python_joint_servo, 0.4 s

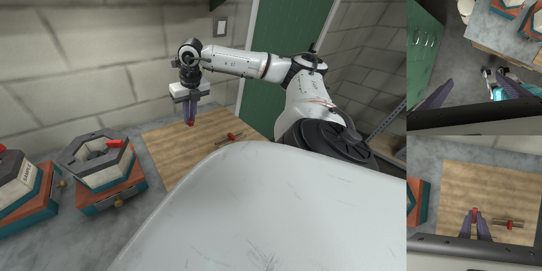R joints 106 90 -98 108 -95 91 50, 397 -497 988, 14 -9 -99, -53 -85 0, 13. L joints -7 136 37 96 -40 104 -149, 347 310 1255, 0 0 -100, 0 -100 0, 128. Torso joints 375. Base. Head -62 41. Camera 109 -74 1352, 35 -66 -66, -88 -47 0
right.servo_j([1.844, 1.564, -1.708, 1.893, -1.662, 1.592, 0.875])
right.gripper.move(0.013)
left.servo_j([-0.124, 2.373, 0.645, 1.675, -0.701, 1.812, -2.598])
left.gripper.move(0.128)
torso.move(0.375)
base.move(0.000, 0.000, 0.000)
head.move(-1.083, 0.721)

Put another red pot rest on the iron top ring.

right.servo_j([1.902, 1.259, -1.736, 1.776, -1.594, 1.616, 1.048])
right.gripper.move(0.000)
left.servo_j([-0.124, 2.374, 0.645, 1.672, -0.700, 1.815, -2.599])
